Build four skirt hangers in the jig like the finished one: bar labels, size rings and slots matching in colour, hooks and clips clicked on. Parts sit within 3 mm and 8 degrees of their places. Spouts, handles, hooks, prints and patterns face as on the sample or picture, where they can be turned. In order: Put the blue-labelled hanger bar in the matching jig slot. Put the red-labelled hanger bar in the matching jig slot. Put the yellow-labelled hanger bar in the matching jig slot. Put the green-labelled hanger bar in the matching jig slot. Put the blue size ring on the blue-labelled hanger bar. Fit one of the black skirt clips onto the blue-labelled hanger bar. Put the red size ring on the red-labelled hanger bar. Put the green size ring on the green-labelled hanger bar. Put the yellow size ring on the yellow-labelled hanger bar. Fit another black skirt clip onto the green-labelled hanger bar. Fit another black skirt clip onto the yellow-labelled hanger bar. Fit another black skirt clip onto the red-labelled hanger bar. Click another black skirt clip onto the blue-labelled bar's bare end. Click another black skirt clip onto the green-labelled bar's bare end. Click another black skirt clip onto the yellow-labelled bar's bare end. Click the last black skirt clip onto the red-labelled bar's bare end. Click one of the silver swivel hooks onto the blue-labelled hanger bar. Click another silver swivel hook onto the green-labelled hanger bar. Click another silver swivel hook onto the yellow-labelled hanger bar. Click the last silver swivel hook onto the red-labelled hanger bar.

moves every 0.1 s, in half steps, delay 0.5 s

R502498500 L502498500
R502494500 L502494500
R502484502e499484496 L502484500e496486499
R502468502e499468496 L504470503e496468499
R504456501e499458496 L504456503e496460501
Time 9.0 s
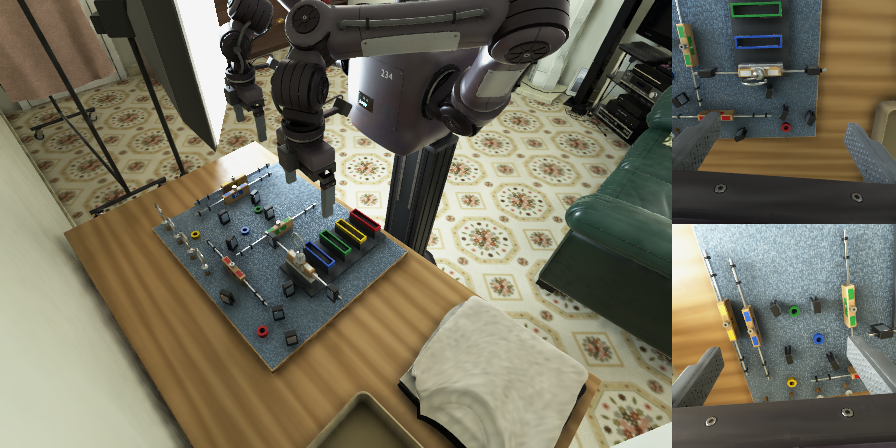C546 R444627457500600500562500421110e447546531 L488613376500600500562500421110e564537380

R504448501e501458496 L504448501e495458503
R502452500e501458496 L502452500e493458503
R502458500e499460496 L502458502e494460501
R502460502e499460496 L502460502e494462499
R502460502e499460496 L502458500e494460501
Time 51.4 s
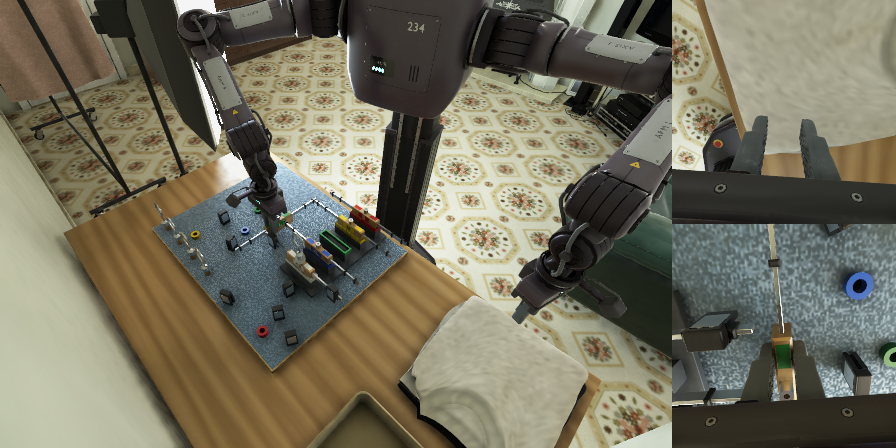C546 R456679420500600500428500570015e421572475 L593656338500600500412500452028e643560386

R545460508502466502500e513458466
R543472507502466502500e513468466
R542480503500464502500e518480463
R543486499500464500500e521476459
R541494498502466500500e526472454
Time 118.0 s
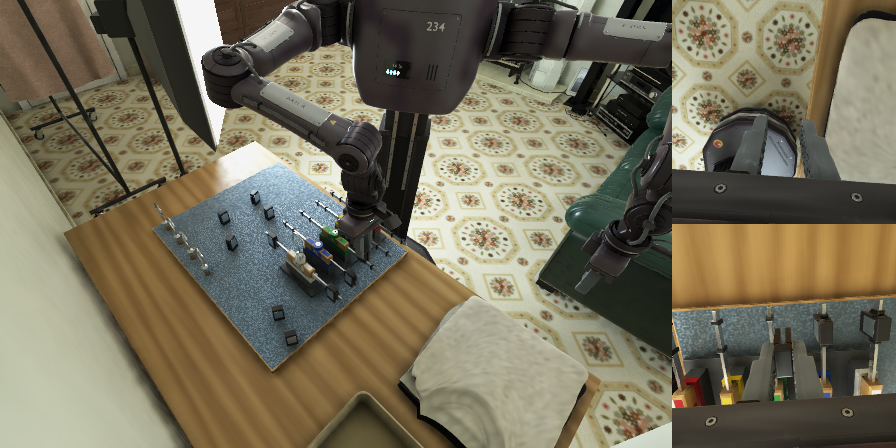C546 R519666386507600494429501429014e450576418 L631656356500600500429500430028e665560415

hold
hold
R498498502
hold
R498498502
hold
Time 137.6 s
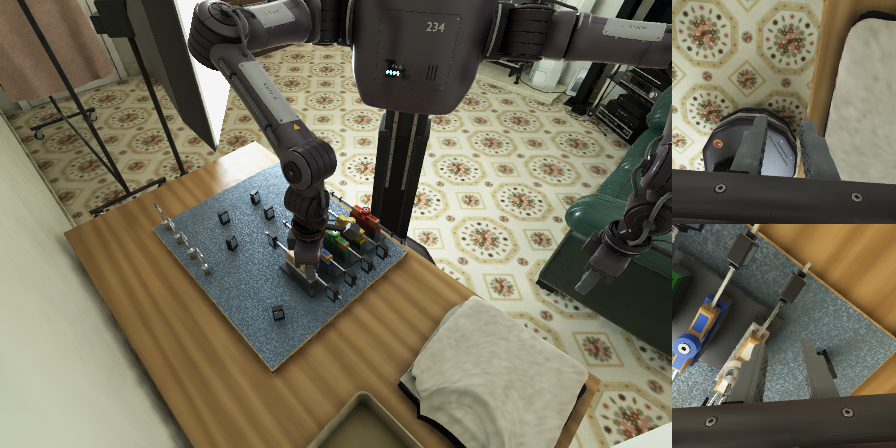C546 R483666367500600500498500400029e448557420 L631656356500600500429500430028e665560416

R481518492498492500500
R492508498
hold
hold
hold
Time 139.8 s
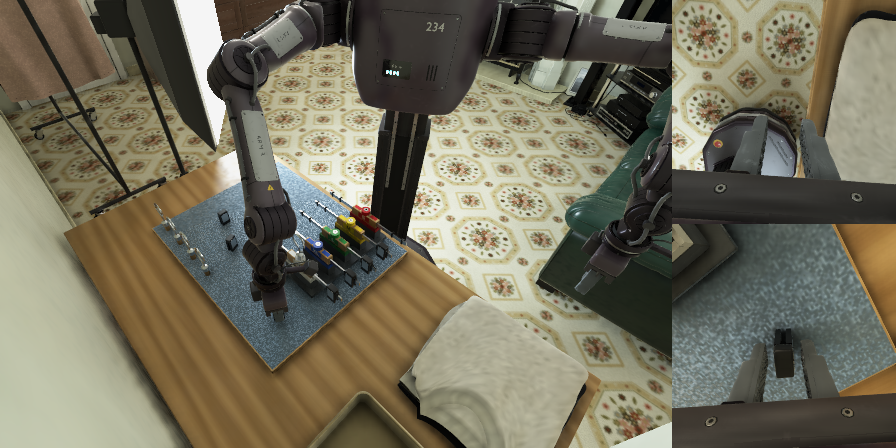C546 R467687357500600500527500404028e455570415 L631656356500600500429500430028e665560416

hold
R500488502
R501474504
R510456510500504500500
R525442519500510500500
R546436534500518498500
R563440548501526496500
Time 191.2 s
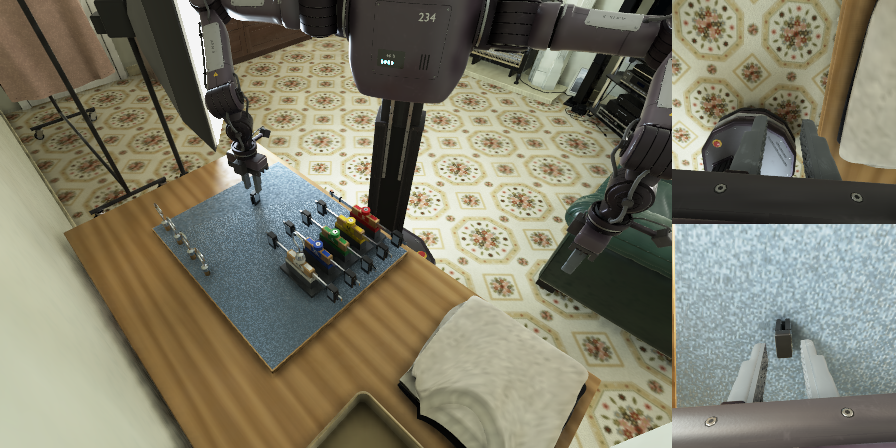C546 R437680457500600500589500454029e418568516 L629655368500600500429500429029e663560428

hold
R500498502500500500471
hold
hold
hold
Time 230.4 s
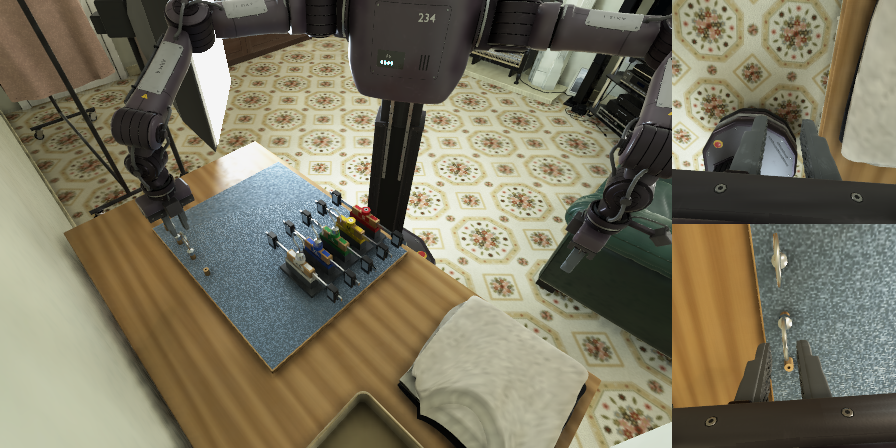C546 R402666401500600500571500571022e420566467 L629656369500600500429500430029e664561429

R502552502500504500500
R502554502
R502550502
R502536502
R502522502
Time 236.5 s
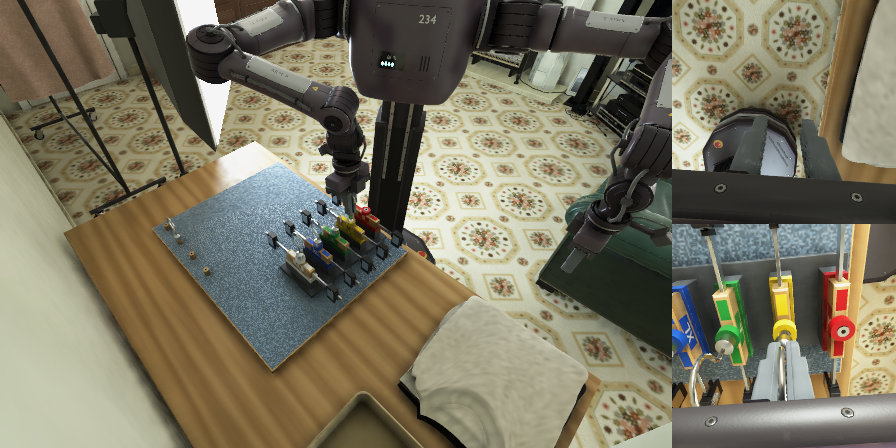C546 R510664417509599491571500570004e436572441 L629656369500600500429500430029e664561429

R502508500512500511500e545478462
R502506500509500508500e534484472
hold
hold
R498500502500500500500
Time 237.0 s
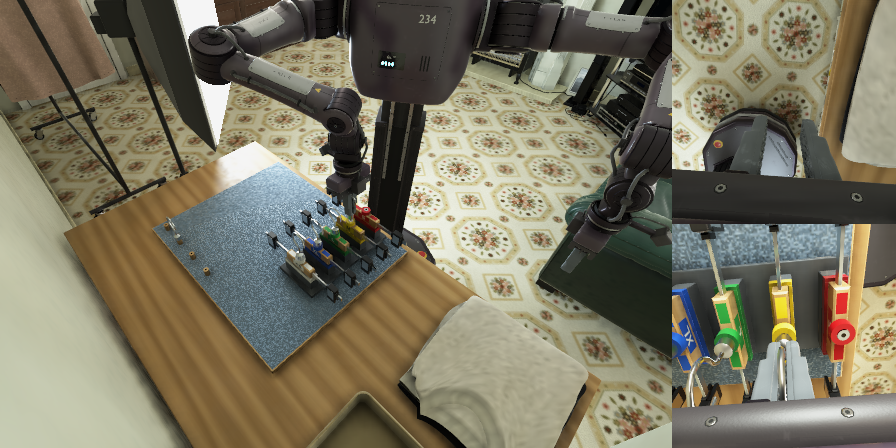C546 R510666417504600496571500570004e442571436 L629656369500600500429500430029e664561429

hold
hold
R500502502
R500506502
R498514502
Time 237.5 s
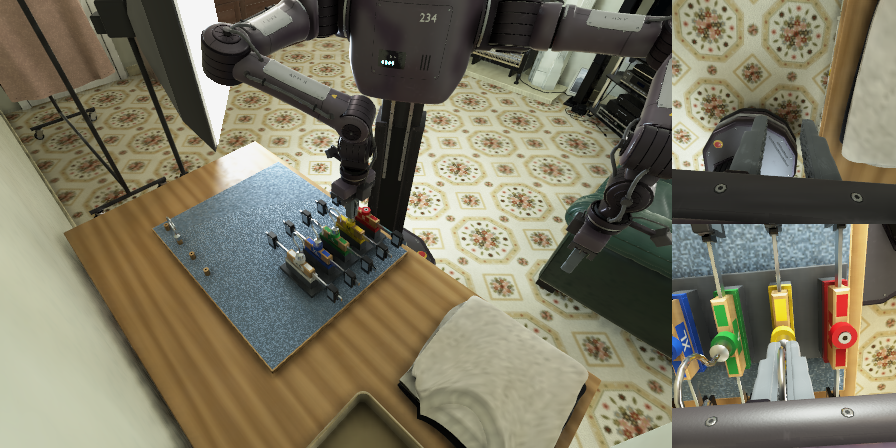C546 R511667417499600501571500570004e446569433 L629656369500600500429500430029e664560429

R498522502
R498526502
R498528502
hold
hold
hold
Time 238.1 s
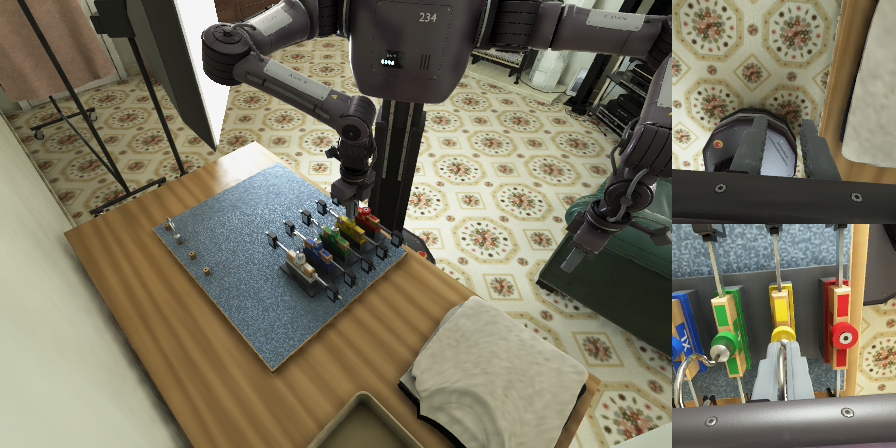C546 R511667417499600501571500571004e446569433 L629656369500600500429500430029e664560429

hold
R497518504
R497508504
R499500504
R499492504
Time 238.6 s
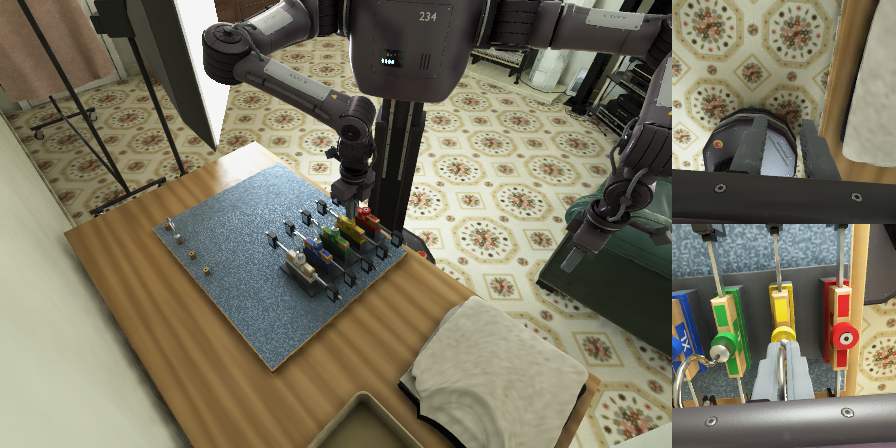C546 R511667417499600501571500571004e446570433 L629656369500600500429500430029e663560428

R499490504
hold
hold
hold
hold
R498504502
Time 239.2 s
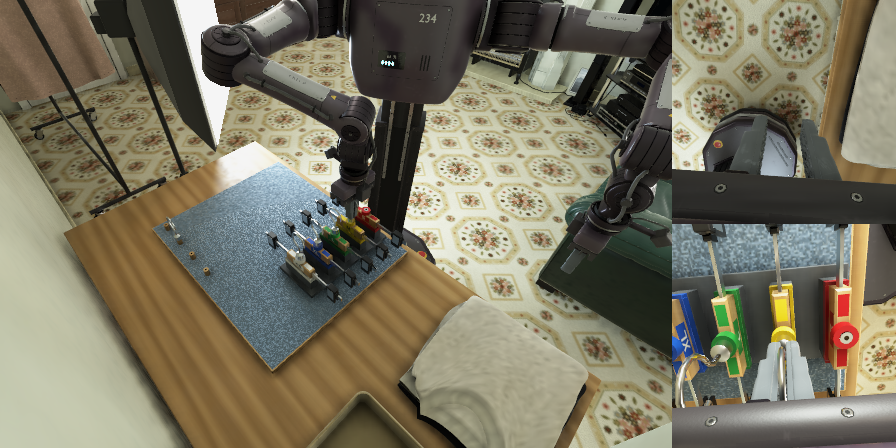C546 R511666417499600502571500571004e446569433 L629656368500600500429500430029e664561429

R498506502500500500513
R499504504
hold
hold
hold
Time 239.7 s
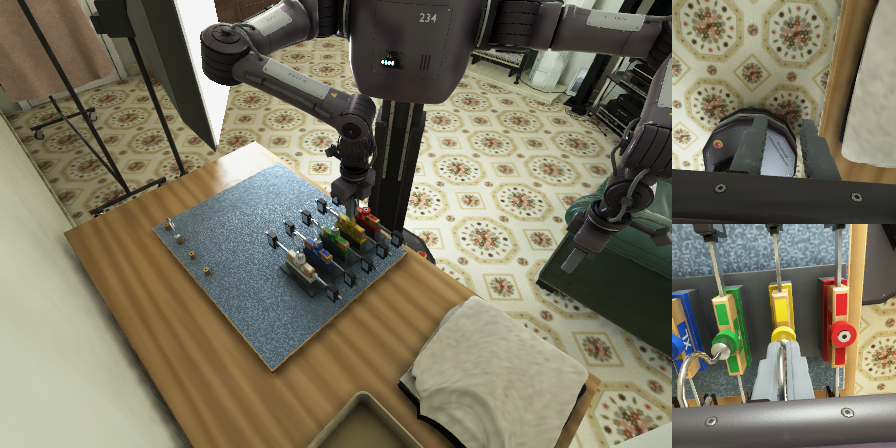C546 R511666417499600501571500571004e446569433 L629656369500600500429500430029e664560429

hold
R498498502
R492496509
R482492517e488490510
R467484532e473484523
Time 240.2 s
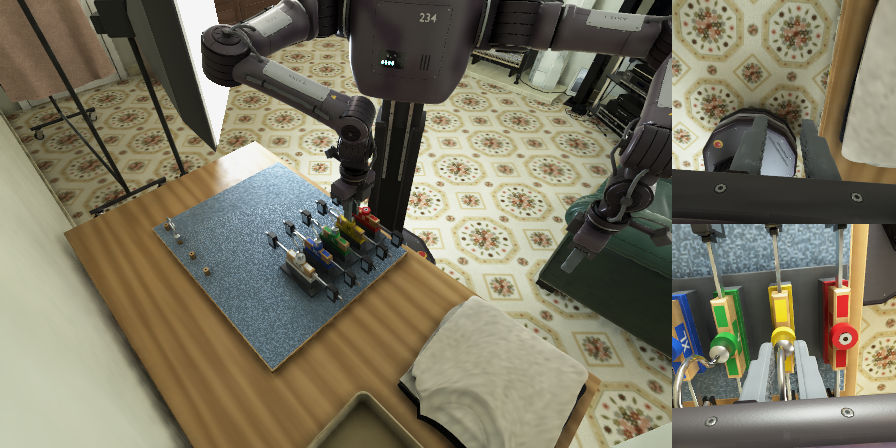C546 R511667417499600501571500571017e446570433 L629656369500600500429500430029e664560429

R449478540500500500505e451480539
R424482529
R406488511
R398494501
R394496498
R395496496
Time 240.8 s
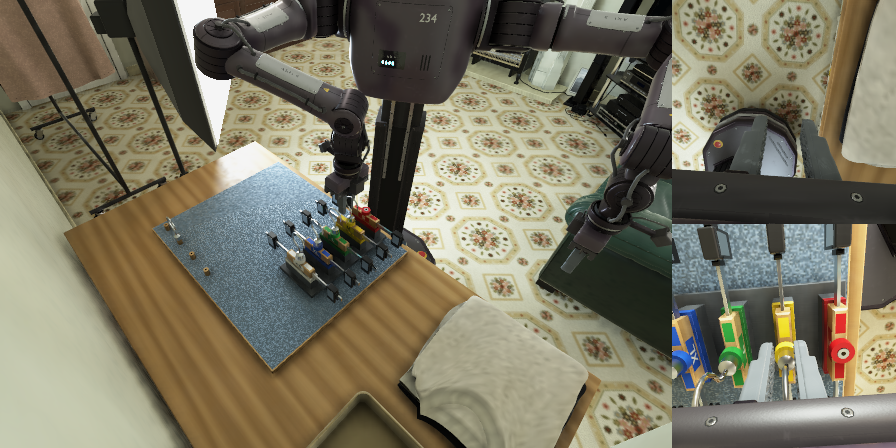C546 R504664423499600501571500571017e439566439 L629656369500600500429500430029e664560429

R397496495498500500500e465492579
R397498495e472492574
R395498494e481498563
R397498493
R397500493
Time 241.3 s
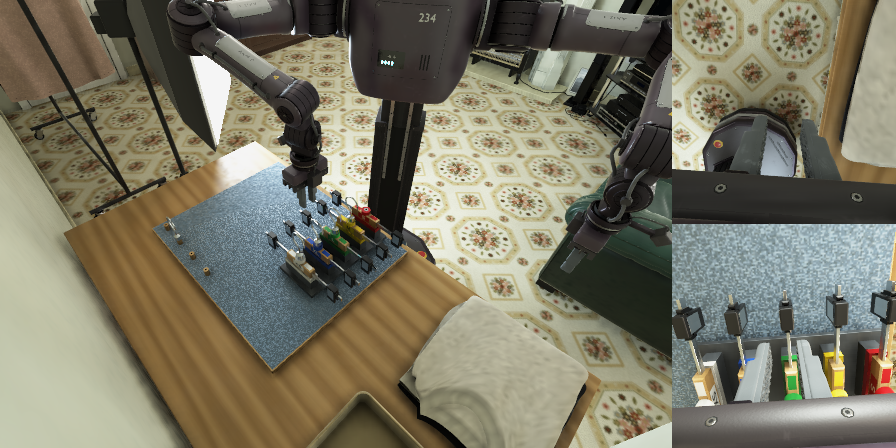C546 R476662423499600502571499571022e422564462 L629656369500600500429500430029e664561429

R397500493
R395500492
R397500493
R398502491
R398502491e501494494
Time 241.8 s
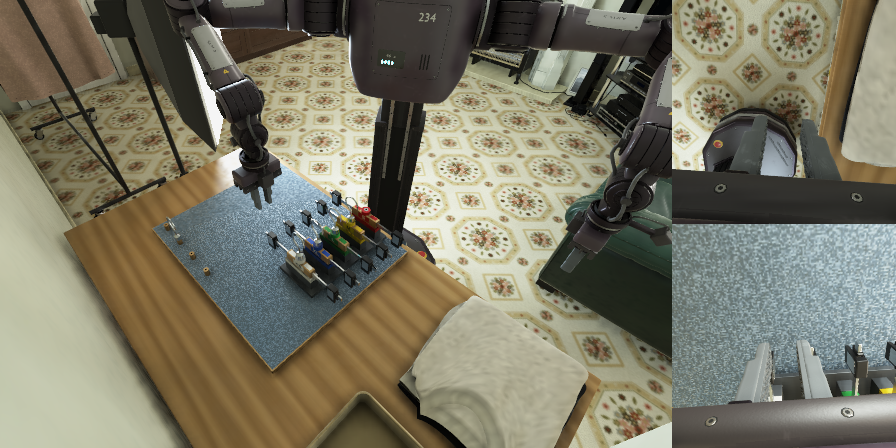C546 R447662421500600501571500571022e416563481 L629656369500600500429500430029e664560429

R398502491
R398504489
R402508492498500500500
R413508494
R427508495
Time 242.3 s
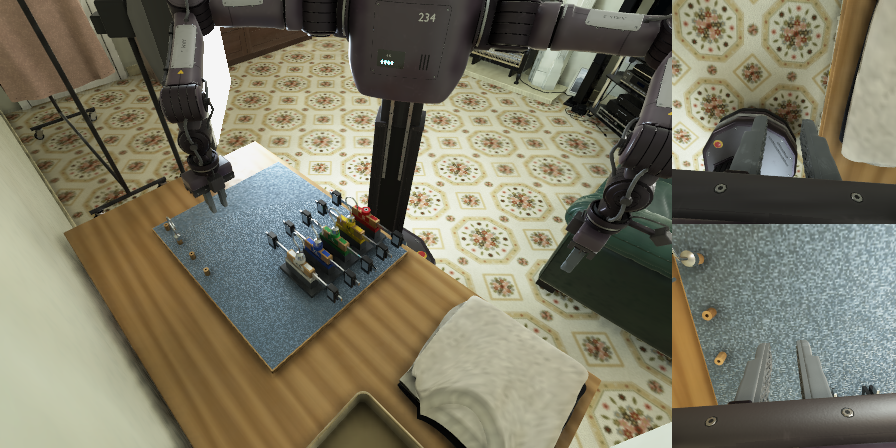C546 R421662418500600501571499571022e415564486 L629656369500600500429500430029e664560429

R452508496
R474510499
R490506500
hold
hold
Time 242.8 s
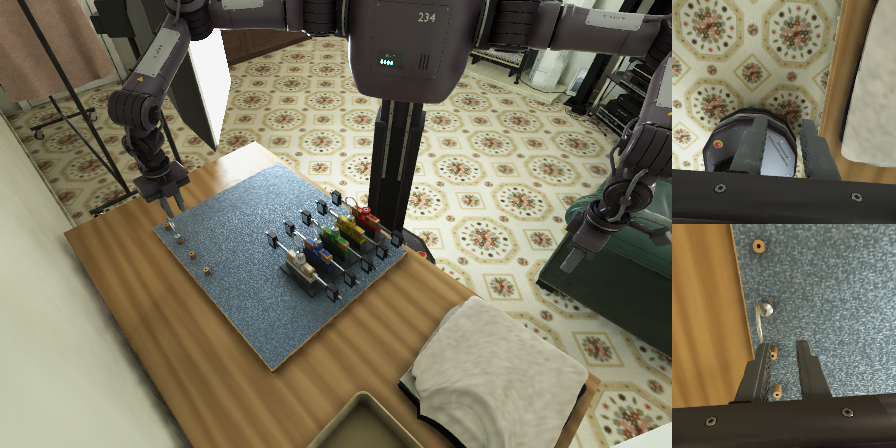C546 R392664415501600500571499571022e416565479 L629656369500600500429500430029e664560429

hold
hold
R504498501
hold
hold
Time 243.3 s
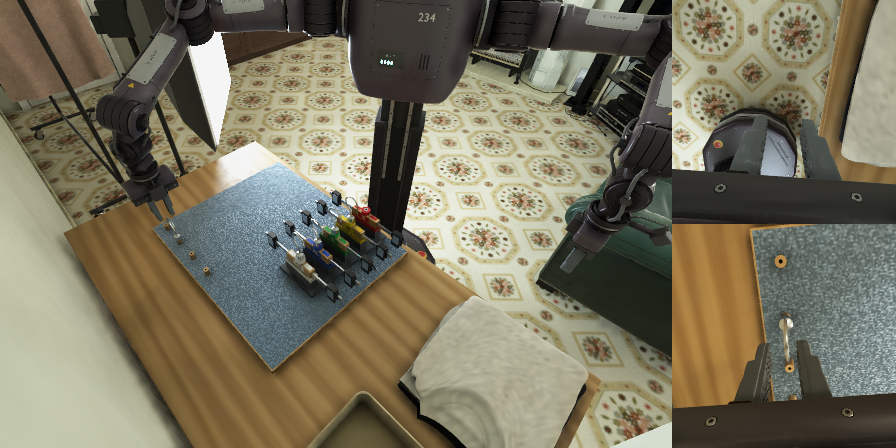C546 R388666415500600500571500571022e417565476 L629656369500600500429500430029e664560429

hold
R504512503500502500500
R505528503
R504544503
R502552502e506518473
R502554502e508518471
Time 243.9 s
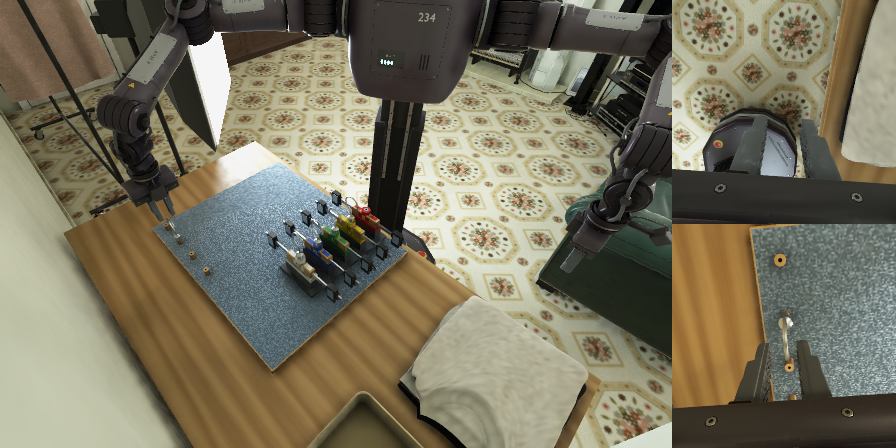C546 R389666415500600500571500571022e417565477 L629656369500600500429500430029e664560429

R502548500
R502536502
R502522502
R502510502
R502500502
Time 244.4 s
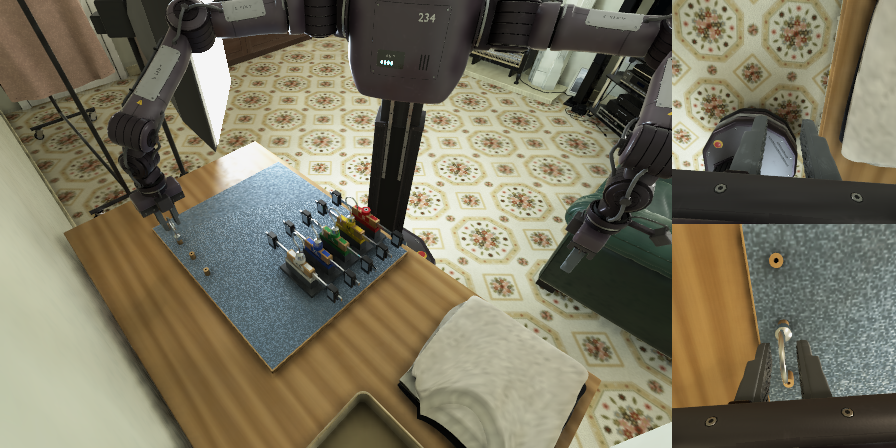C546 R389677415500600500571499570022e418568473 L629656369500600500429500430029e664560429

hold
R502498502500502500478
hold
hold
hold
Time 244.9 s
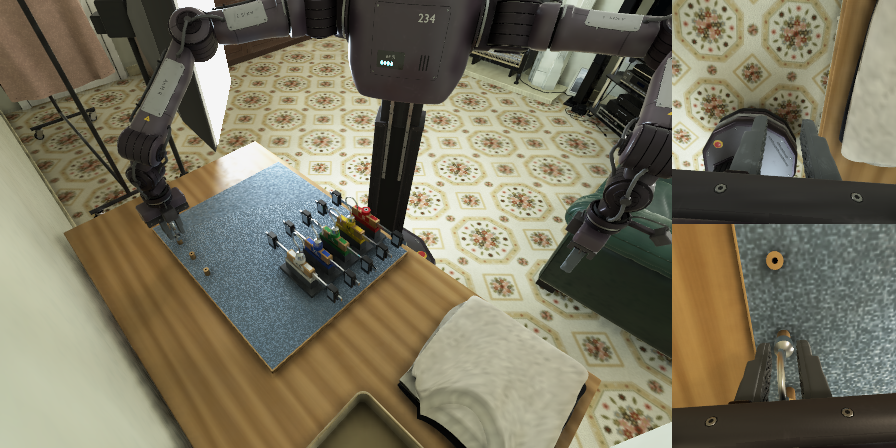C546 R389684415500600500571500570022e419572470 L629656369500600500429500430029e664561429

R502498502
hold
hold
hold
R502488502
R505474503
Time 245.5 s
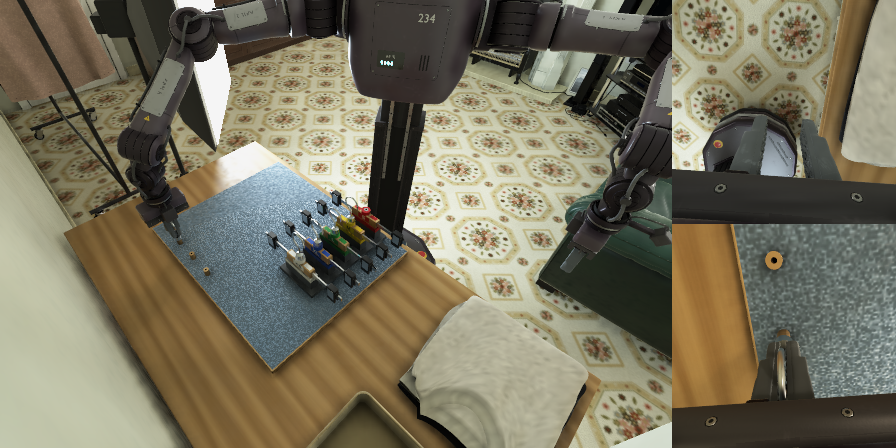C546 R389684415500600500572500569004e419572470 L629656369500600500429500430029e664561429

R520460510
R543450519
R568452527498500500500
R589462533498500498500
R597470535498498498500
R597476533498498498500
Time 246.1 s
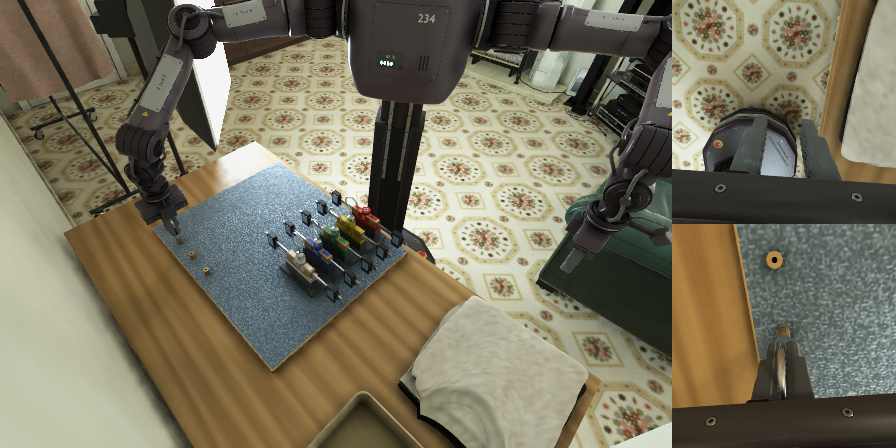C546 R391680416500600500572500569004e418570474 L628656369500600500429500430029e664561429

R600480529497500495500
R603482526e497496524
R603482524498500498500e500496510
R604482522498500498500e498498502
R604484520497500495500e499498494
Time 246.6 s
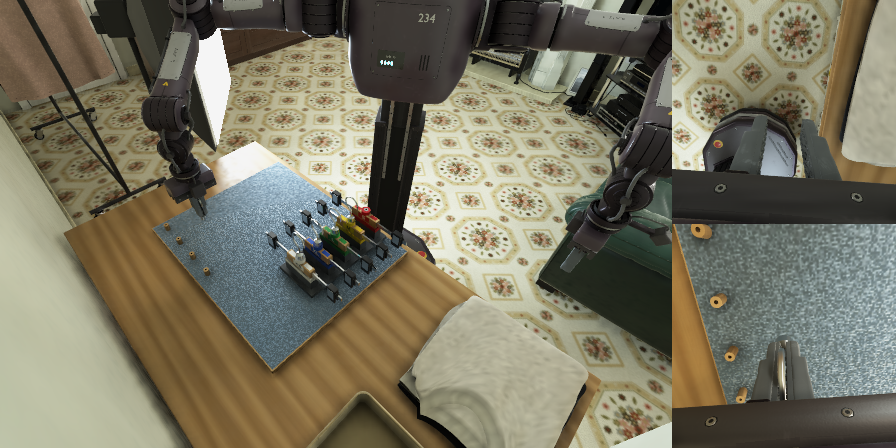C546 R414670424501600498571501570004e415567491 L629656369500600500429500430029e664561429

R605486518
R605488516498500498500
R606490512499498496500
R605488508497498495500
R605490506e509494418
